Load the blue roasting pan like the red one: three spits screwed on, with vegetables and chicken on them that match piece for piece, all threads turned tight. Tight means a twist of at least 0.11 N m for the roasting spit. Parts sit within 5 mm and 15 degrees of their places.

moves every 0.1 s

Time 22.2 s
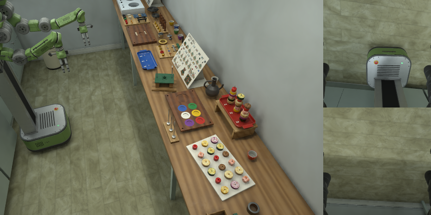C545 R301787654500600500463500593126t518426647i518574647m482574647r482426647e233752632 L322787756500600500537500407126t518574647i518426647m482426647r482574647e248740737

R499499500 L499499500
hold
R500500498499499499500
R502501495498498499500
R505502492497496498500
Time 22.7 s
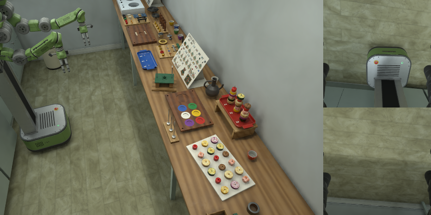C545 R302787652501600498461502592126t518426647i518574647m482574647r482426647e233752632 L322787756500600500537500407126t518574647i518426647m482426647r482574647e249740737

R508503489496494497500
R510503487494493497500
R513503484493492496500
R516503481492490496500
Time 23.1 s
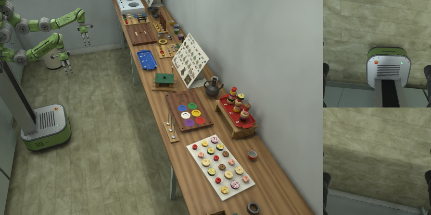C545 R307789647505599491453511588126t518426647i518574647m482574647r482426647e234754632 L322787756500600500537500407126t518574647i518426647m482426647r482574647e249740737

R519503478490489495500e505502501
R521503476489487495500
R523502474488486494500
R527500472486484494500
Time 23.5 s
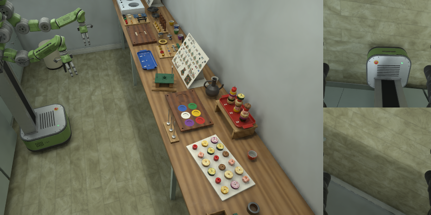C545 R318790634517595475437530572126t518426647i518574647m482574647r482426647e237755632 L322787756500600500537500407126t518574647i518426647m482426647r482574647e249740737

R530498472484483494500
R533496471483482494500
R535493470482481493500
R538491470480480493500
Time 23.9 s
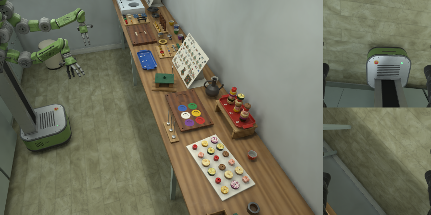C545 R334788621533585459424550542126t518426647i518574647m482574647r482426647e240758633 L322787756500600500537500407126t518574647i518426647m482426647r482574647e249740737

R540488472478479494500
R542485473477478494500
R544482475476478494500
R545479478474477494500
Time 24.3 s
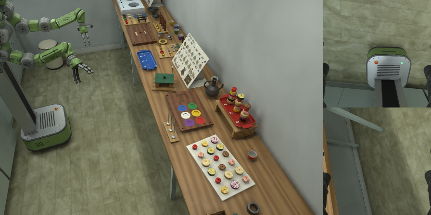C545 R351782610551568447421561503126t518426647i518574647m482574647r482426647e245761632 L322787756500600500537500407126t518574647i518426647m482426647r482574647e248740737

R546475481472477494500
R545473485471477495500
R544471489470478495500
R543469493468478494500
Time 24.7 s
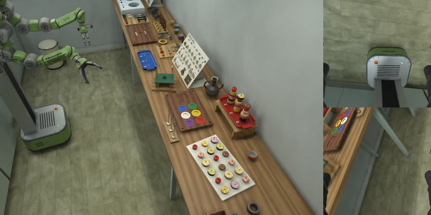C545 R374769602575538445434552446126t518426647i518574647m482574647r482426647e251762631 L322787756500600500537500407126t518574647i518426647m482426647r482574647e248740737

R542467498467478493500
R539467503466479493500e515506496 Le502498501
R536467507466480493500
R532467511464480493500
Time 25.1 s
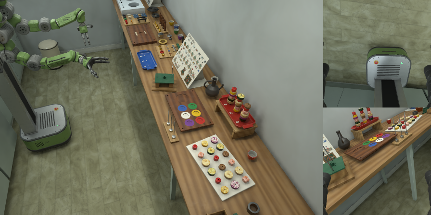C545 R392754604591506459459519411126t518426647i518574647m482574647r482426647e257763630 L322787756500600500537500407126t518574647i518426647m482426647r482574647e248740737

R528468515463481492500
R523470519464482490500
R518472521464483489500
R513473523463484488500
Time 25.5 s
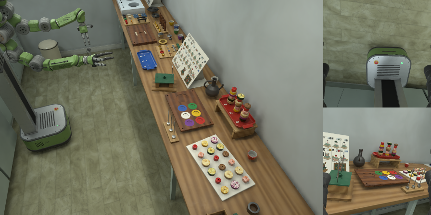C545 R402741613597479488482471406126t518426647i518574647m482574647r482426647e264763627 L322787756500600500537500407126t518574647i518426647m482426647r482574647e248740737

R508475523464485487500e517502490
R502475522464486485500e517494489
R497474522464488482500e518494488 Le502498501
R493477523465489481500
